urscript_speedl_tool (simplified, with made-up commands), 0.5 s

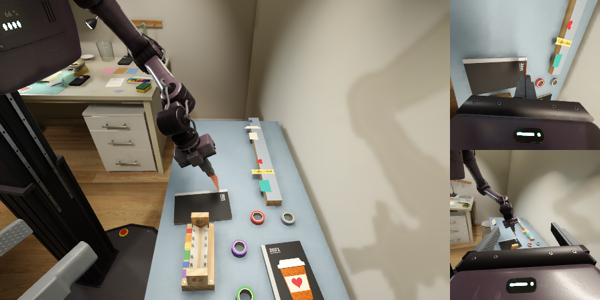R -169 214 110, 42 7 91, 87 -32 -38, 110. L -32 500 502, 43 90 5, 90 -43 11, 0. Base. Camera 628, 2 63 77, 100 -3 0

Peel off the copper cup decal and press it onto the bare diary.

right: speedl(in_tool([0.000, 0.000, -0.001, 0.00, 0.00, 0.00]), a=5)
right: rq_move(0)
left: speedl(in_tool([-0.090, -0.082, 0.031, 0.01, 0.01, -0.02]), a=5)
left: rq_move(255)
set_base([0.000, 0.000, 0.000])
